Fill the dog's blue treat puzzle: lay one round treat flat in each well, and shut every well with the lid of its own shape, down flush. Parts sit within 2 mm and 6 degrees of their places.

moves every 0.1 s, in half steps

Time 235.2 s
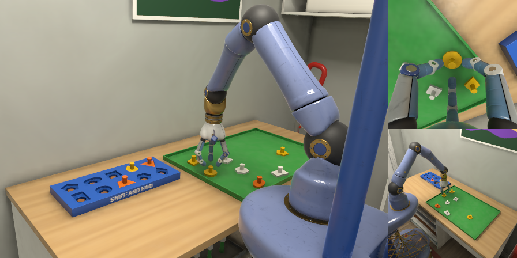C519 R521624526500600500414500551041t500472646i525515646m475514646e541506472

R500510500500486500500t500511500i490494500m510494500
R500514500500480500500t500510500i490494500m510494500
R500518500500476500500t500503499i496498498m504498498
R500522500500482500500t500501500i499499500m502499500
R501522499t500501500i499500500m501500500
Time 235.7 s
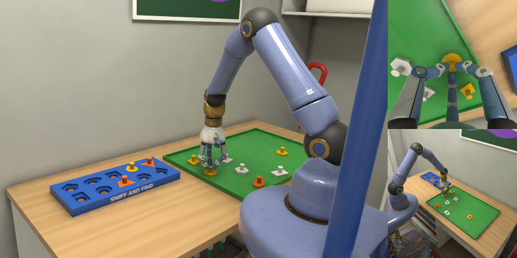C519 R521627526500600500407500536014t500485646i513507646m488507646e541507475

R501520499t500504499i496498499m504497499
R500516500t500507497i491495496m510494495
Rt500508496i491494495m511493494
Rt500507497
Rt500505498i494497497m507495497
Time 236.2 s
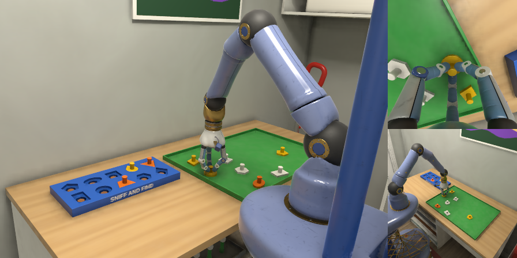C519 R521630526500600500406500535011t500487646i512506646m488507646e541508476

hold
hold
R500490500
R499476499
R493458496
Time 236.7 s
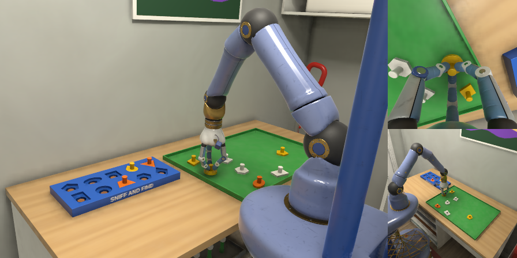C519 R521628526500600500406500535011t500486646i512506646m488507646e542507475

R481448490
R457446478
R434454464t500507497i493496497m508495495
R414470454t500506497i494497497
R406486448
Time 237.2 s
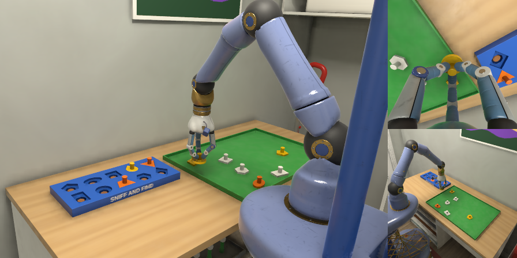C519 R510615521500600500406500535011t500486646i512506646m488507646e540502465

R401498447500502500500m507495496
R399502447
R400504445
R400502445e454522470
R401502447500502503500e454526470
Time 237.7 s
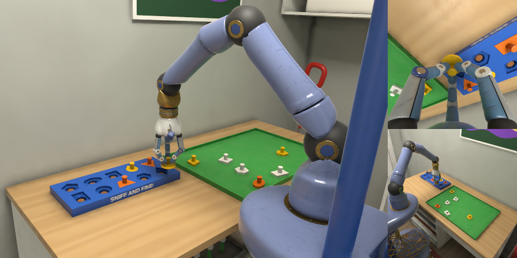C519 R484614506501600500407501536011t500486646i512507646m488507646e529507458

R400502445
R400504445t500506497m508494495
R400504445m507495496
R401504447m508494495
R404508449499502501500t500507497i492496496m509494495
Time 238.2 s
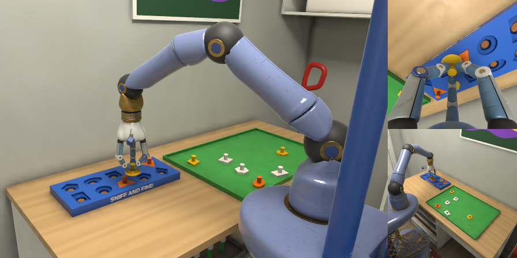C519 R457614492501600500407501537011t500486646i512507646m488506646e516518452

R413516452t500508496i491495495m510493494
R424524458
R447532471
R469538484i492495496
R487532493
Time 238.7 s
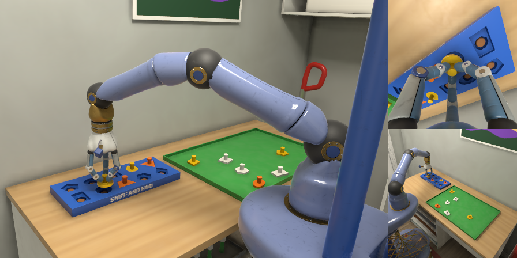C519 R437620481501600499407501538011t500487646i511506646m488506646e507532450

R496522499t500505498i495497498m507495496
R500512500501500501500
hold
hold
hold
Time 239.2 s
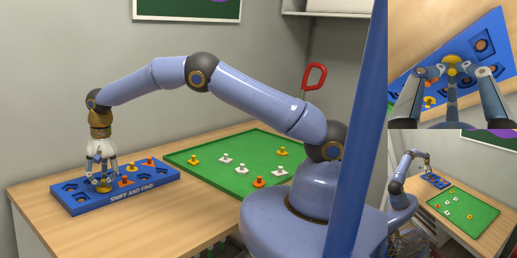C519 R437623481500600500407500538011t500486646i512506646m488506646e506534450

R500504506499502501500
R497508509
R499508507
R499508501
R500510500
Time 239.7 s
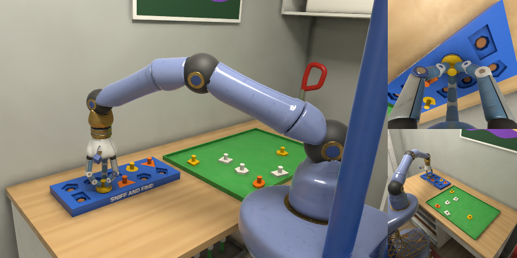C519 R436624482500600499408500539011t500486646i512506646m488506646e506535451

R500512500
R500512500
R500512500
R500510500
Rt500506497
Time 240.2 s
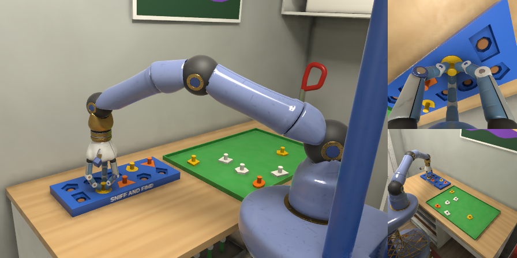C519 R436627482500600499408500539011t500486646i512506646m489506646e505536451

R500504500t500507497i494497497
Rt500506497i495497497
Rt500507497i494496497m508495496
Rt500508496i493496496m509494495
Rt500506497i494497497m507495496
R500502500501500499500t500502499i498499499m502498499
Rt500499500i501500500m499500500
R500500500t500499500i501501500m499501500
Rt500498500i502501500m498501500
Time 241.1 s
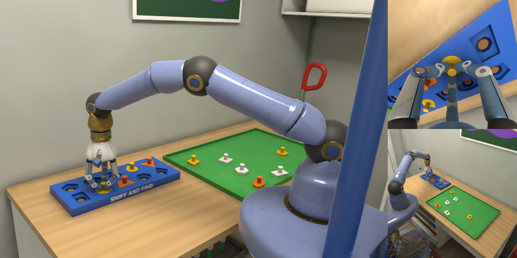C519 R436627482500600500408500539014t500485646i513507646m487507646e505536451

R500496500t500498500i502501500m498501500
R500490500t500494500i505503500m495503500
R500484500t500489500i510506500m490506500
R503478503t500487500i512507500m488507500
R511472508i509506501
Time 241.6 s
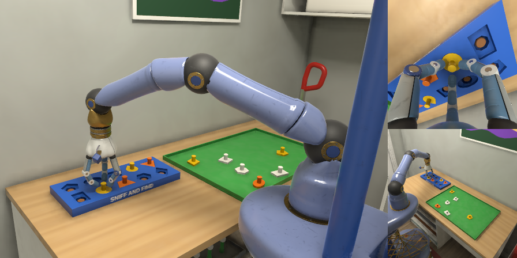C519 R436623482500600500408500539035t500474646i522512646m478512646e506534451

R524468518500498500500
R546474533500494500500
R566484550500490500500
R582492559500490500500
R590498565501490499500e540454522
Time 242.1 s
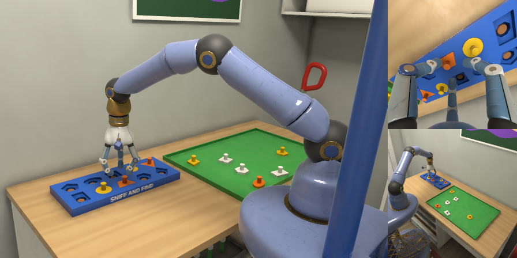C519 R450617492499600500406499533046t500469646i526515647m473515646e514522454

R593500568500488497500e540460525
R592500569500488497500e540466530
R593500570499488499500e542468532
R593502568499488499500e542472532
R593502568501488499500
